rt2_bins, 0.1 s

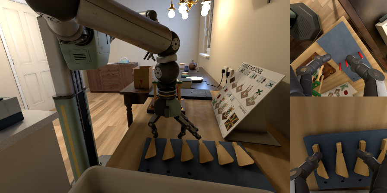R 445 -402 66, 2 4 -100, 99 -14 2, 70, tips 0 -45 145, 23 101 131, 0 43 147, -23 103 129. L 446 341 282, 1 0 -100, 83 56 1, 30, tips 0 25 145, 23 -102 129, 0 -23 147, -23 -101 130. Base. Camera 389 -868 371, -4 95 -32, 100 3 -5

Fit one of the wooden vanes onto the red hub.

0 129 127 127 128 128 128 120 128 131 128 128 128 128 128 126 128 128 128 128 128 128 128 128 128 128 194 128 128 128 128 128 128 128 128 128 128 128 128 128 128 128
